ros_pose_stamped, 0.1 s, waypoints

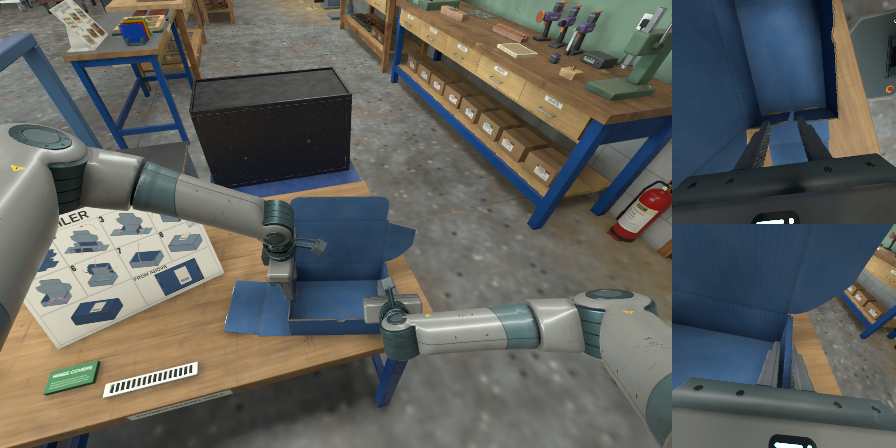R 606 -135 39, 82 -4 -57, 1 -100 9, 14. L 573 116 88, 10 0 -99, -99 1 -10, 49. Base. Head 0 46. Camera 134 0 768, 70 0 -72, 0 -100 0
right_pose: {position: {x: 0.6058, y: -0.1346, z: 0.0390}, orientation: {x: 0.886, y: 0.027, z: 0.461, w: 0.036}}
right_gripper: {position: 0.0144}
left_pose: {position: {x: 0.5732, y: 0.1161, z: 0.0880}, orientation: {x: -0.704, y: 0.709, z: -0.038, w: 0.036}}
left_gripper: {position: 0.0489}
base: {forward: 0.0000, left: 0.0000, turn_left: 0.000}
head: {pan: 0.001, tilt: 0.800}

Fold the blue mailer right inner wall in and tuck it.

right_pose: {position: {x: 0.6068, y: -0.1365, z: 0.0232}, orientation: {x: 0.888, y: 0.023, z: 0.457, w: 0.045}}
right_gripper: {position: 0.0118}
left_pose: {position: {x: 0.5720, y: 0.1166, z: 0.0815}, orientation: {x: -0.704, y: 0.708, z: -0.034, w: 0.035}}
left_gripper: {position: 0.0501}
base: {forward: 0.0000, left: 0.0004, turn_left: 0.000}
